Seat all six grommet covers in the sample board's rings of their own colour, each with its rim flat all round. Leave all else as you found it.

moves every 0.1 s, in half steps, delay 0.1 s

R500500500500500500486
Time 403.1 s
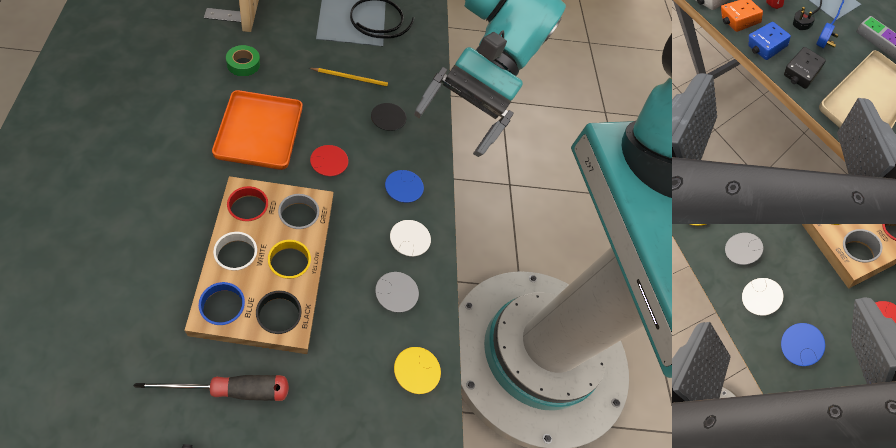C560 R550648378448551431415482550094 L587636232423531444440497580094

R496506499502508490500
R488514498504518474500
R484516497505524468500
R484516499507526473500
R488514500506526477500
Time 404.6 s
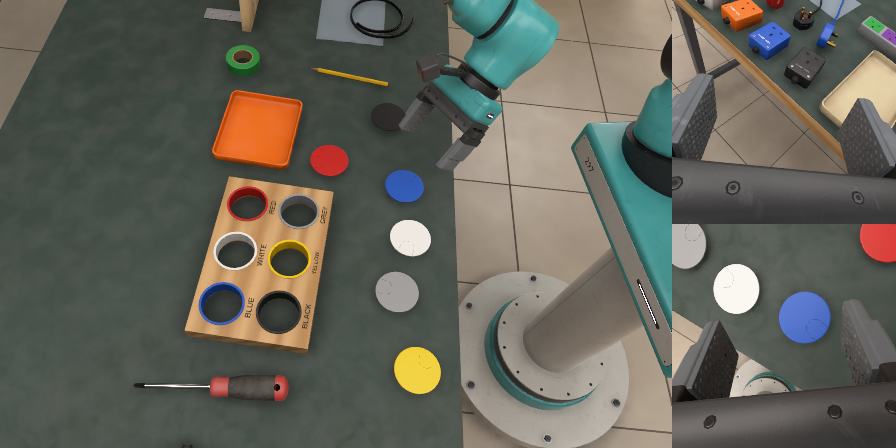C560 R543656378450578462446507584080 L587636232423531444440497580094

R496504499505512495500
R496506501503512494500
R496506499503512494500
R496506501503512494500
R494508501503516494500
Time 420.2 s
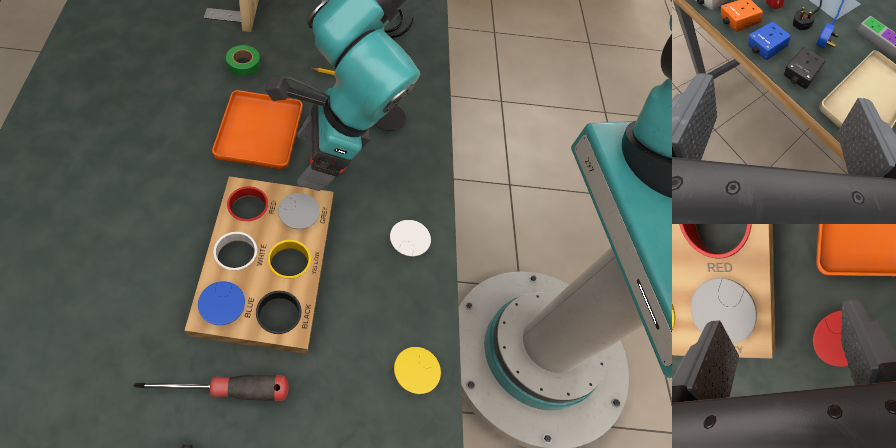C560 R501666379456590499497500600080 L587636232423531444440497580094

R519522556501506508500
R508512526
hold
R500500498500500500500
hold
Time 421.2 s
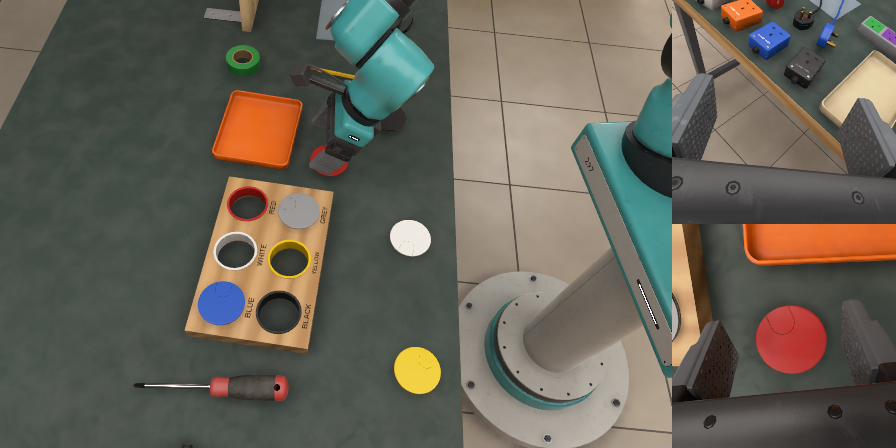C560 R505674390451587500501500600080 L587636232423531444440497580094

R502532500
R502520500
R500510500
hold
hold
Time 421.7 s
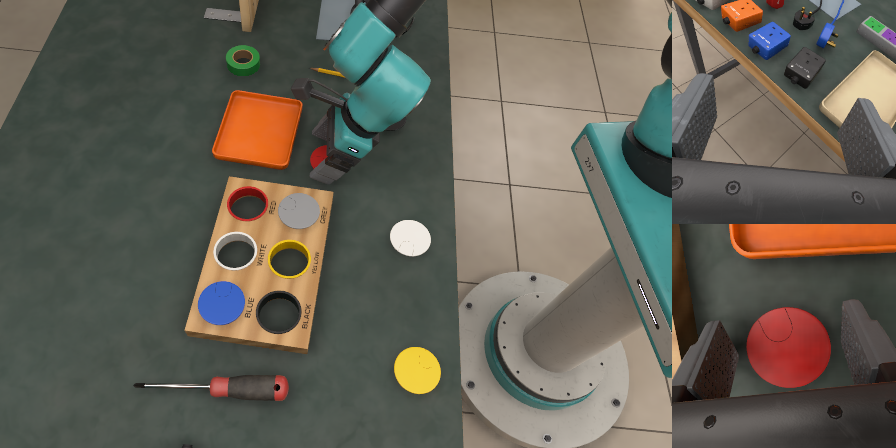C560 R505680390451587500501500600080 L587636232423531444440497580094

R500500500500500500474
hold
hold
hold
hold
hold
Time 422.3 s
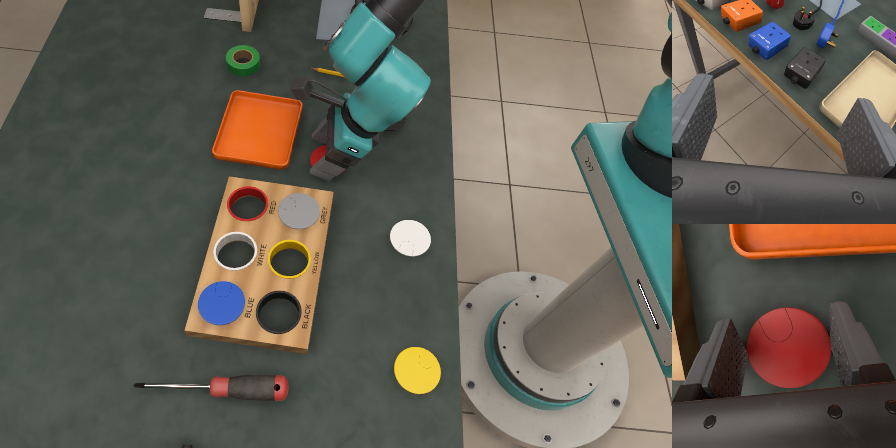C560 R505680390451587500501500600064 L587636232423531444440497580094

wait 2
R500478500
R498452498
R483430481500496500500
R464426462500492500500
R442452438500492500500
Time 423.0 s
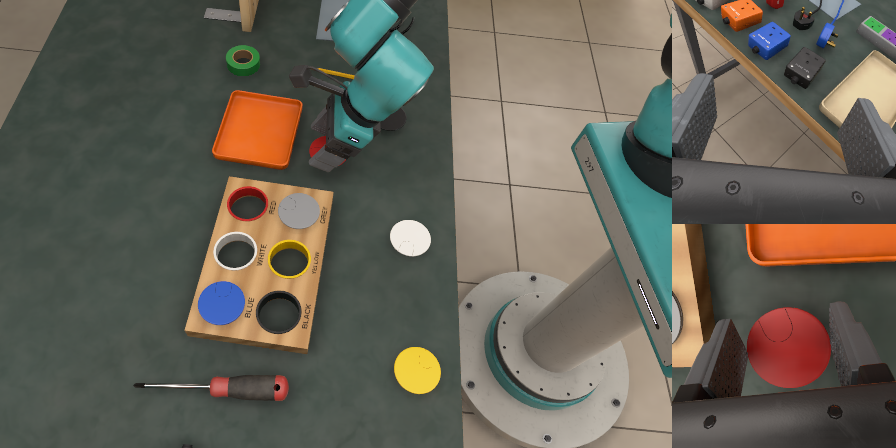C560 R503671388451587500500500600064 L587636232423531444440497580094

R424486420500492500500
R421510416500492500500
R428516423500492502500
R443516440500494502500
R464514462
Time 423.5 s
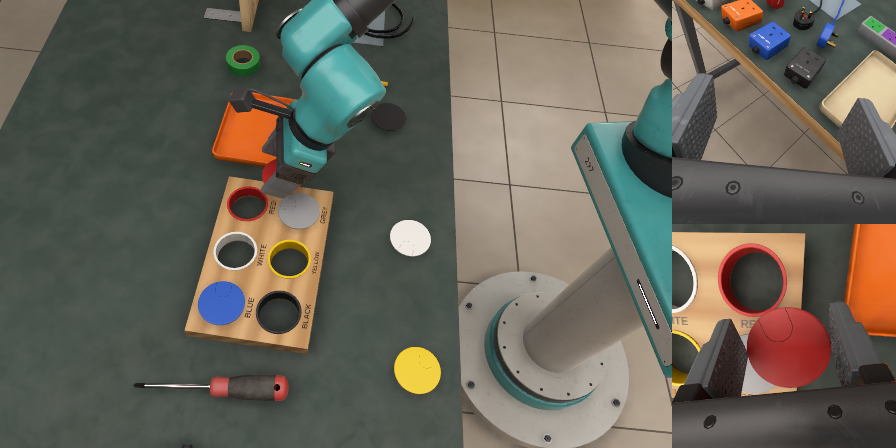C560 R485667369452587497492499600064 L587636232423531444440497580094

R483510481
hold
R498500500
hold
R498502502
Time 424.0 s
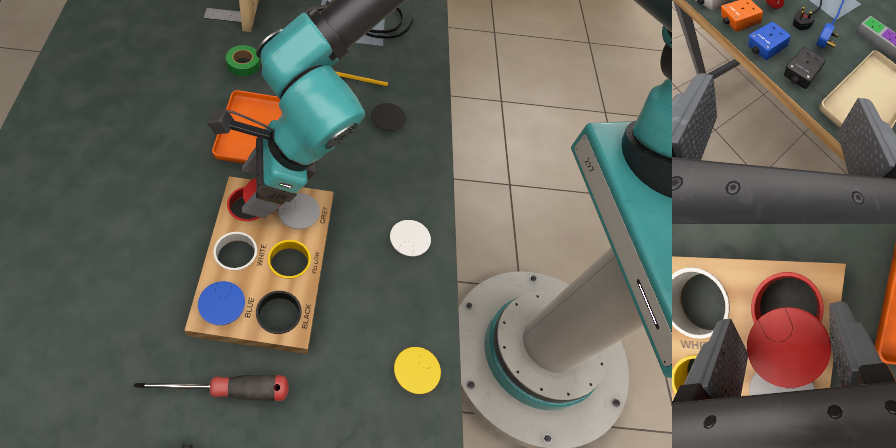C560 R480668363451587496491500600064 L587636232423531444440497580094

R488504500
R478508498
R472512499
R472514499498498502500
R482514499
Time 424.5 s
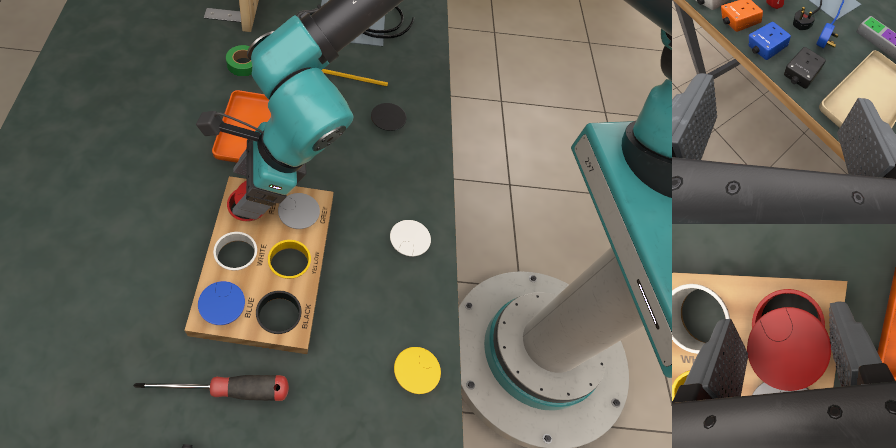C560 R475670363451587496491499600064 L587636232423531444440497580094

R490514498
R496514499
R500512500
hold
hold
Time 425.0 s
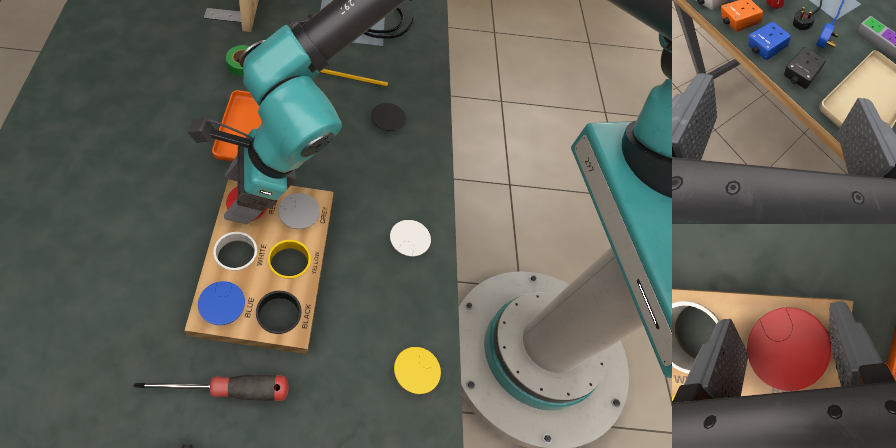C560 R473674363450587495490500600064 L587636232423531444440497580094

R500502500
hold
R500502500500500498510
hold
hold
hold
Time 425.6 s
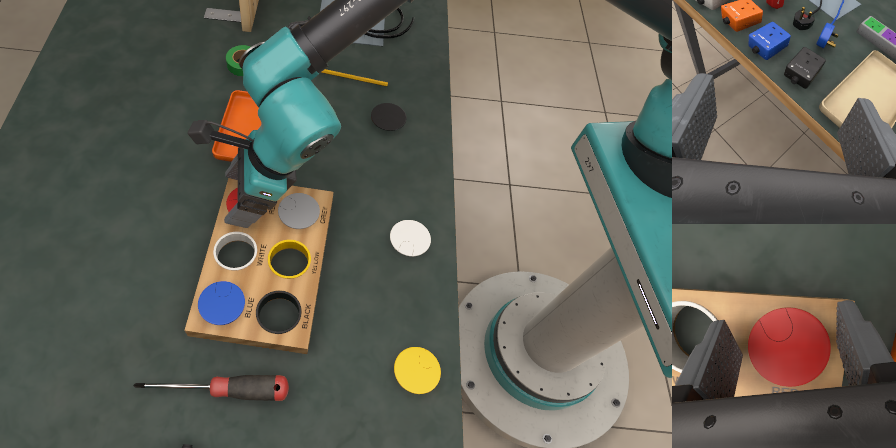C560 R473674363451587495490500600074 L587636232423531444440497580094

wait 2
R508478501
R517458507500502500506
R538448525500504502500
R561454547500506500500
R576470565500510500500
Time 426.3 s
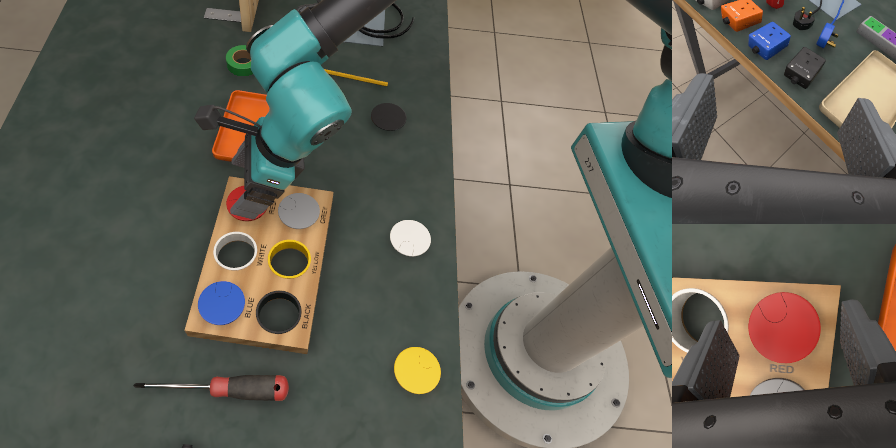C560 R477667365450587496492500600080 L587636232423531444440497580094

R582492579502512500500
R583502583502512498500
R585504585500512498500
R587504587500512500500
R583504585500512498500
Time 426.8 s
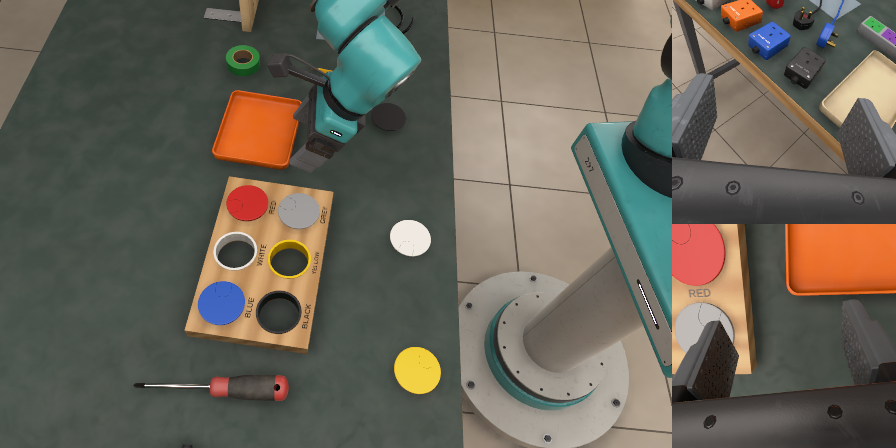C560 R499663386450586501502500600080 L587636232423531444440497580094

R585504587500514498500
R585508587502514498500
R582514579502512498500
R572522569500510500500
R552524551500506500500
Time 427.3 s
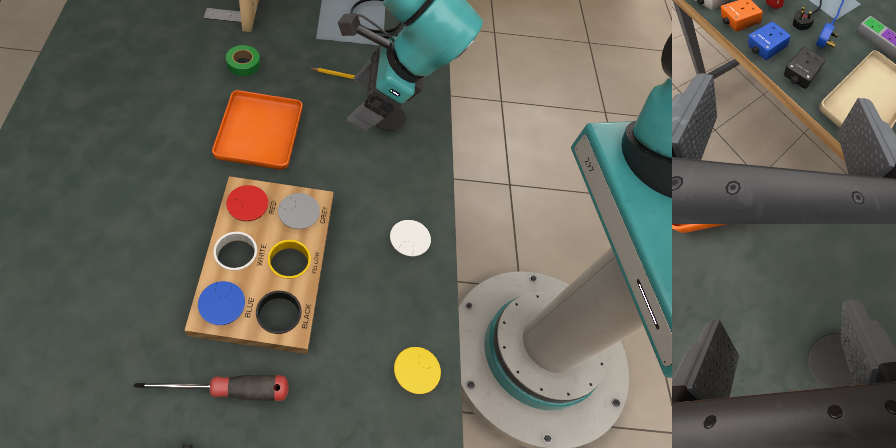C560 R522665408450586507513500599080 L587636232423531444440497580094

R535524534
R517514517
hold
hold
R500502500
hold
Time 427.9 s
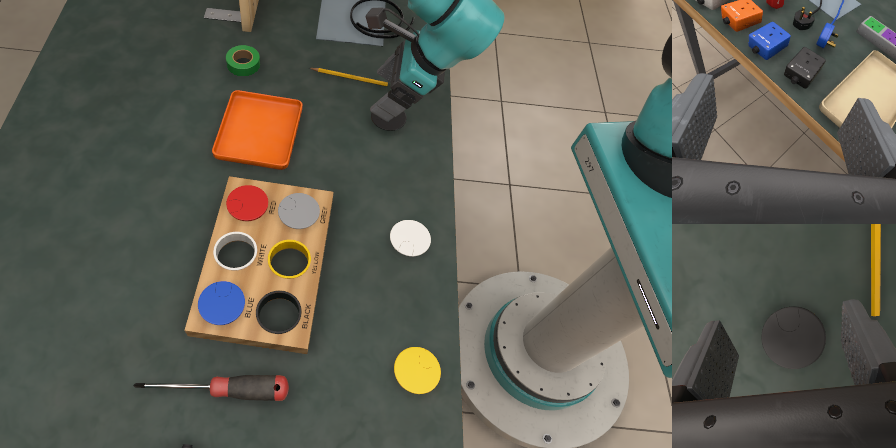C560 R531669416450586508516500599080 L587636232423531444440497580094

R500500500
R500502500
R502516500
R506532503
R506542503500502498500
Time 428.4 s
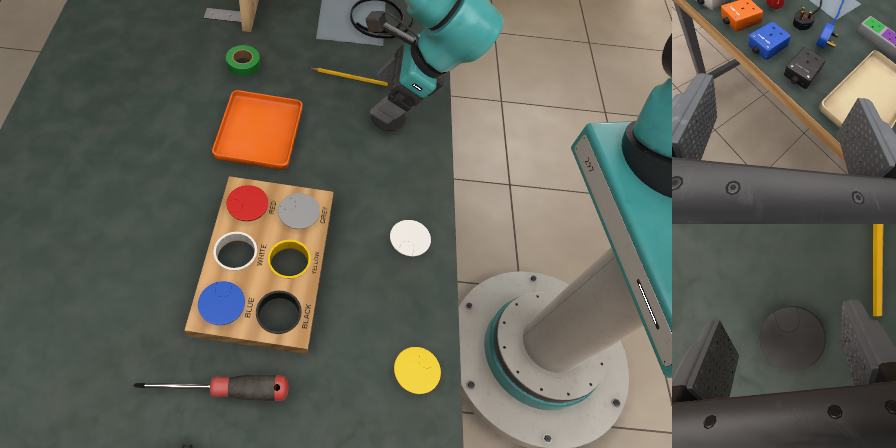C560 R531672416450586508516500599080 L587636232423531444440497580094

R502540500
R500532500
R502522500
hold
R500502498
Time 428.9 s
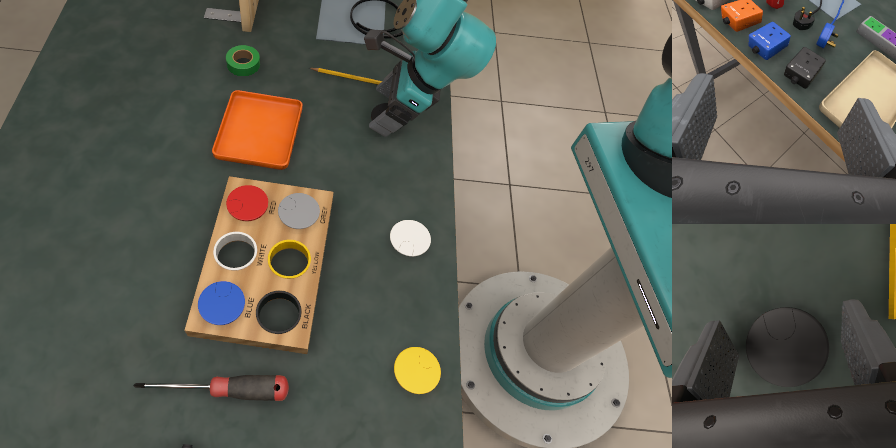C560 R532680417451587508517500599080 L587636232423531444440497580094

hold
R500500500500500500474
hold
hold
hold
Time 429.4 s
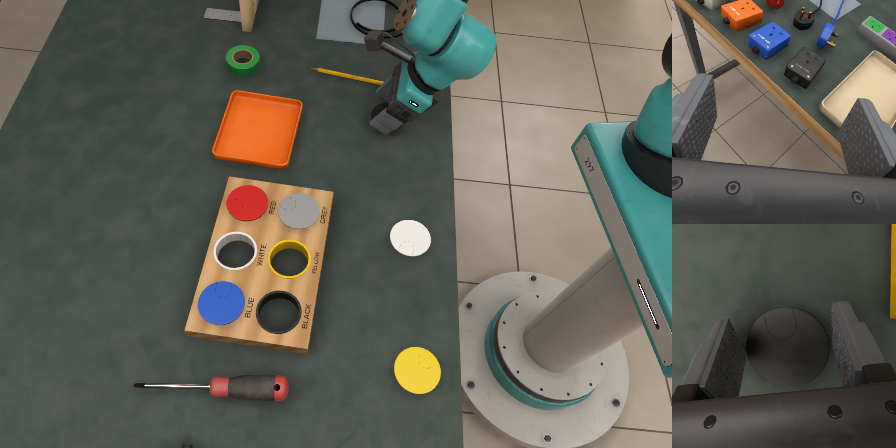C560 R532680417451587508517500599065 L587636232423531444440497580094

hold
hold
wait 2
R500478500
R499454496500498500500
R491432478500496500500
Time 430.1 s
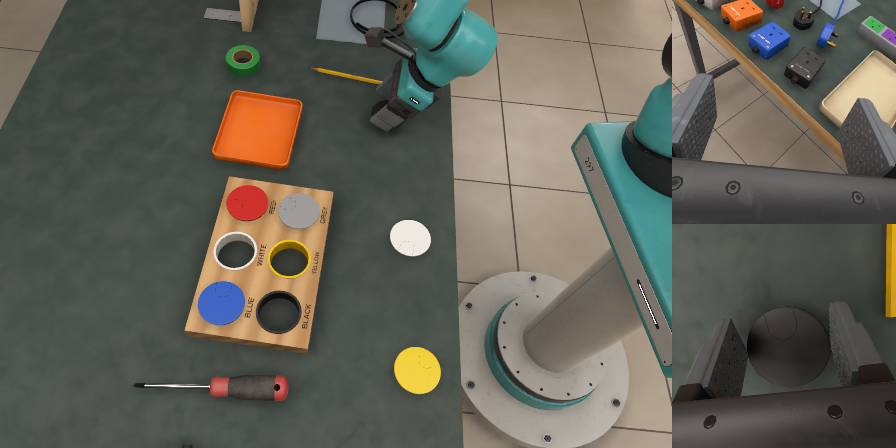C560 R532677417451587508516500599064 L587636232423531444440497580094

R481426454500492500500
R470448422500488500500
R463480396498484500500
R458500388498482500500
R456502385500482502500
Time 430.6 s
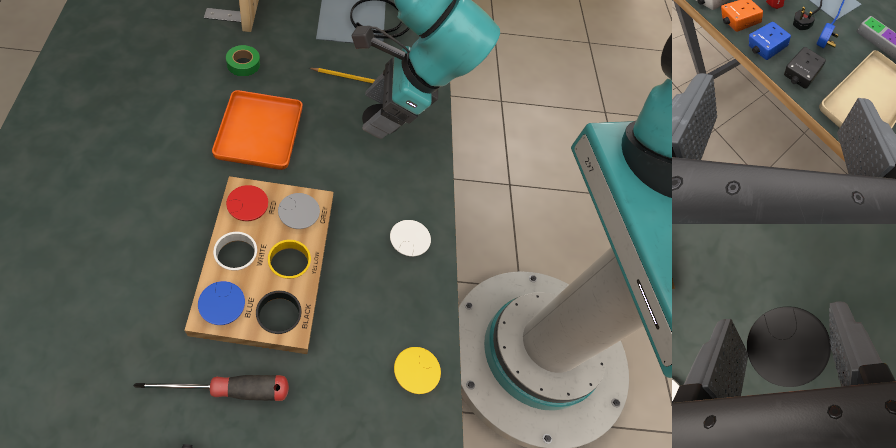C560 R525664398451587503506500600064 L587636232423531444440497580094

R457502383500482502500
R456502385498482500500
R457502383498482500500
R458502386500482502500
R458502386500482502500
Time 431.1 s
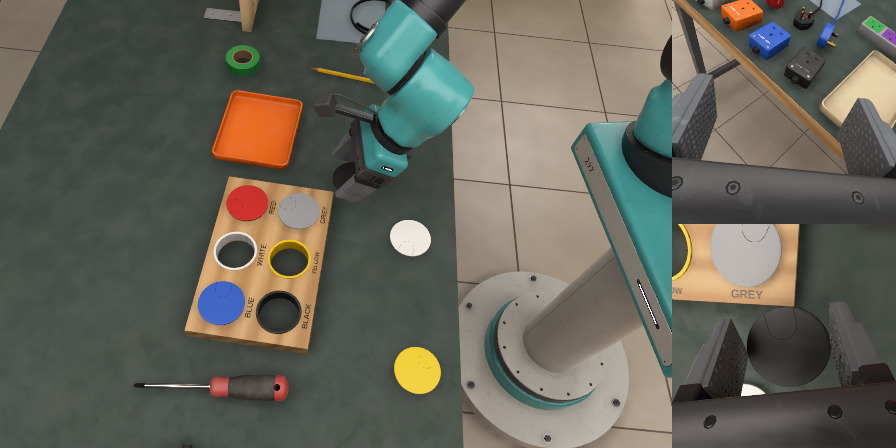C560 R513664366451587495490500599064 L587636232423531444440497580094

R457502383498482500500
R457502383498482500500
R457504383500482502500
R460510390500482502500
R462514400498484502500
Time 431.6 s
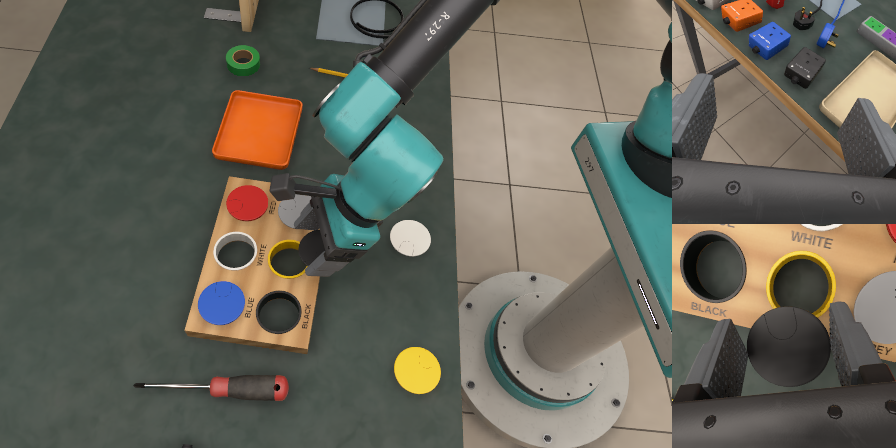C560 R501665335452587487473499596064 L587636232423531444440497580094

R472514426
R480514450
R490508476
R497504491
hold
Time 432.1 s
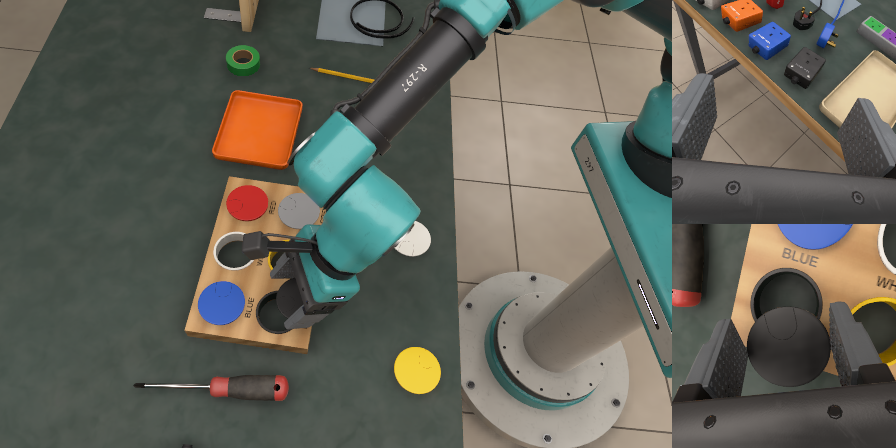C560 R495668320453587484468500595064 L587636232423531444440497580094

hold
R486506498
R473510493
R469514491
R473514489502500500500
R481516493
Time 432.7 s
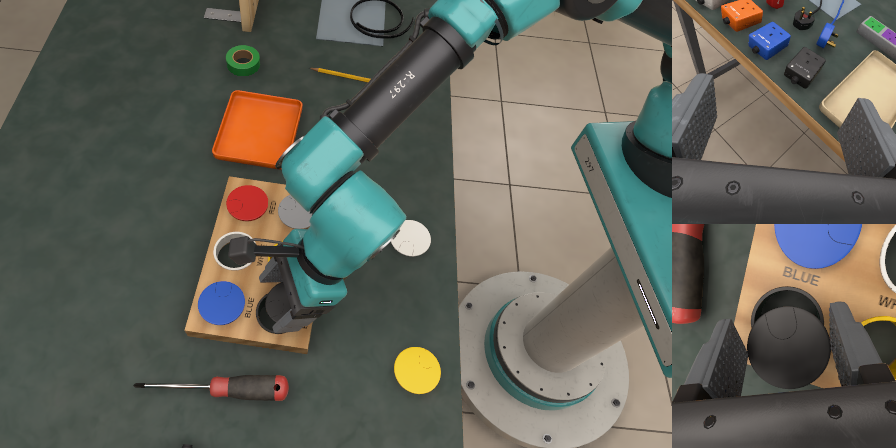C560 R491670319453587484468500595064 L587636232423531444440497580094

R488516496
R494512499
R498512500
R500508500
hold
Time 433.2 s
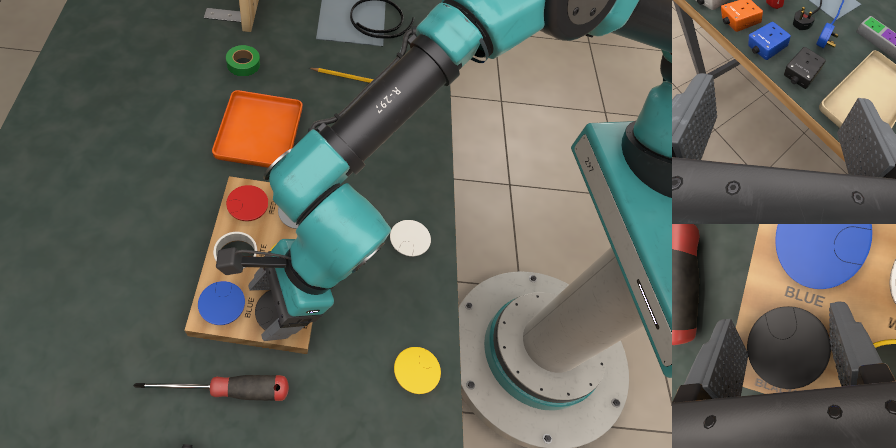C560 R488674318453587485468499595064 L587636232423531444440497580094

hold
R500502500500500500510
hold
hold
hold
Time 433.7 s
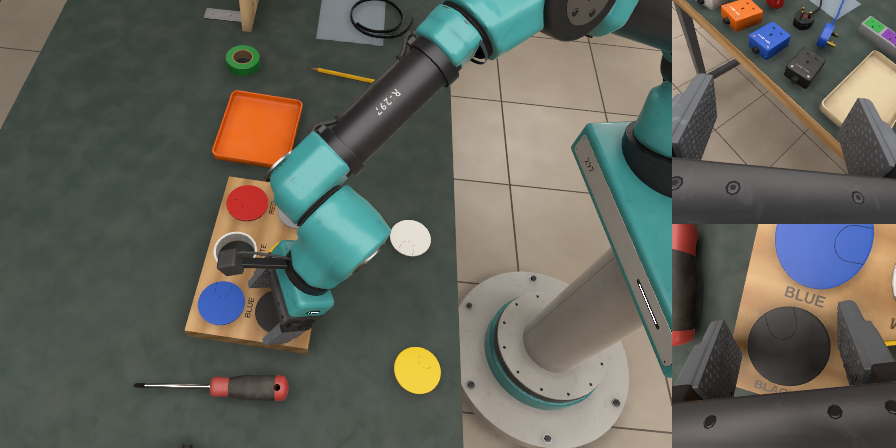C560 R488674318453587485468499595074 L587636232423531444440497580094

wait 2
R508480503
R520458503500500500506
R546448491500494500500
R575454478500488498500
R595472465500486498500
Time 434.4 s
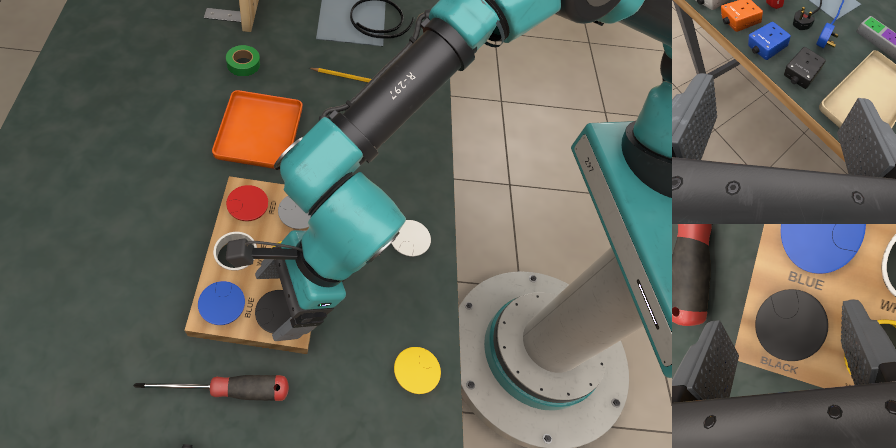C560 R493667317453587484467499594080 L587636232423531444440497580094

R605492455500486498500
R607504453500486498500
R609506453500484498500
R603514456500484498500
R592524461500488498500
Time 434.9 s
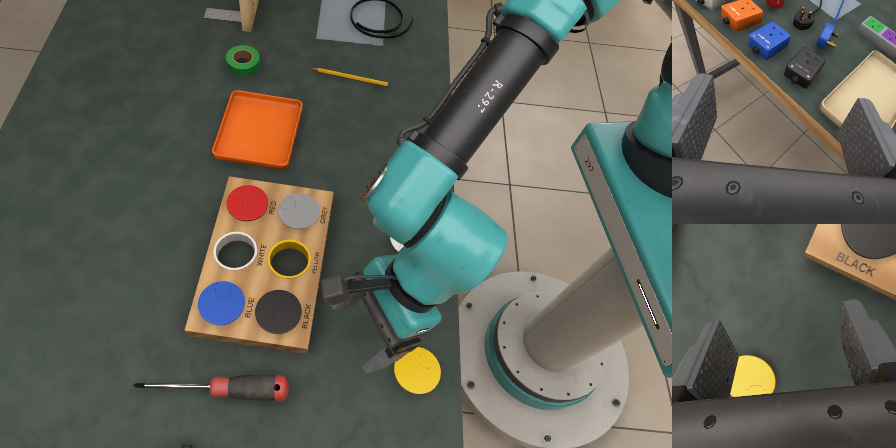C560 R521664306456587478454500589080 L587636232423531444440497580094

R569526473500492498500
R545520483
R521514493
hold
hold
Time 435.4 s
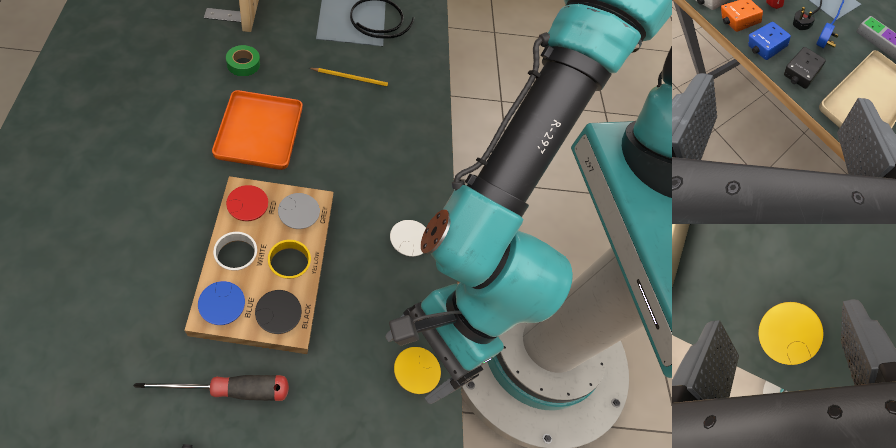C560 R537669299459588475448500586080 L587636232423531444440497580094

hold
R498516500500498500500
R498534498
R500542500
R500538500
